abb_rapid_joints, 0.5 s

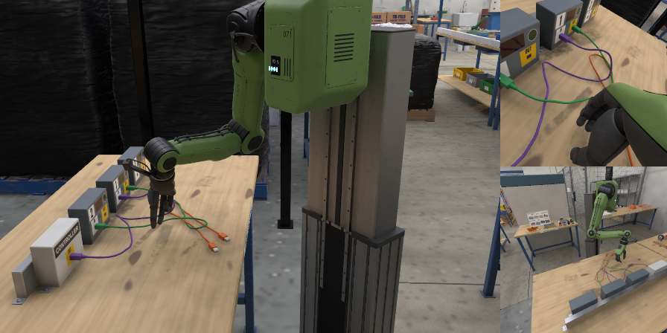R joints -17 23 116 -109 135, 290 -337 67, 26 10 -96, -58 -78 -24, 32, tips 15 24 124, 24 71 126, 6 71 125, -10 40 66. Torso joints 911. Base. Camera 759 745 645, -55 -76 -35, -80 60 -2
MoveAbsJ [-17.0,23.3,116.4,-109.0,135.0], vmax, fine, tool0;
g_MoveTo 31.9;
Set_thumb [14.5,23.7,124.2];
Set_index [23.9,70.7,125.6];
Set_middle [6.2,70.5,125.1];
Set_ring [-9.9,40.4,65.6];
Set_torso [911.4];
Set_base [0.0,0.0,0.0];

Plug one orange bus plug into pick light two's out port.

MoveAbsJ [-16.7,23.2,116.5,-109.0,134.4], vmax, fine, tool0;
g_MoveTo 32.3;
Set_thumb [14.1,23.2,123.5];
Set_index [24.3,71.0,125.6];
Set_ring [-10.0,40.5,64.8];
Set_base [1.0,0.0,-4.3];
